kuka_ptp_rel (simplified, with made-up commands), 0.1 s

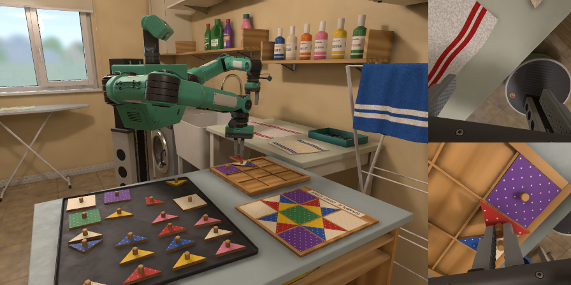R joints 95 25 -104 103 -88 78 150, 543 -55 78, -1 -1 -100, -96 -29 1, 11. L joints -9 105 17 127 106 -87 40, 406 413 221, 0 0 -100, 0 -100 0, 110. Torso joints 641. Base. Camera 1021 -1092 439, -48 84 -26, 87 50 -1

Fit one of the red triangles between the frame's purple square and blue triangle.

R: PTP_REL {A1 -0.38, A2 -0.73, A3 -0.09, A4 -0.56, A5 -0.20, A6 -0.18, A7 0.74}
R: GRIP(0.0)
